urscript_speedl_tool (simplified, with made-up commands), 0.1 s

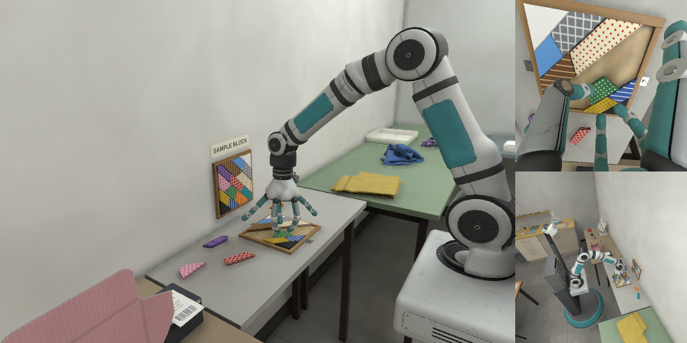R 57 490 939, -3 100 -5, 14 -5 -99, 44, tips 0 -31 146, 112 -36 130, 17 24 146, -18 24 146, -111 -36 131. Base. Camera 542, -1 32 95, 100 4 0

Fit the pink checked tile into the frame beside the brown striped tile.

speedl(in_tool([-0.079, 0.013, -0.071, 0.62, -0.53, 0.87]), a=5)
rq_move(182)
set_thumb([0.000, 0.000, 0.000])
set_index([0.000, 0.000, 0.000])
set_middle([0.000, 0.000, 0.000])
set_ring([0.000, 0.000, 0.000])
set_little([0.000, 0.000, 0.000])
set_base([0.000, 0.000, 0.00])
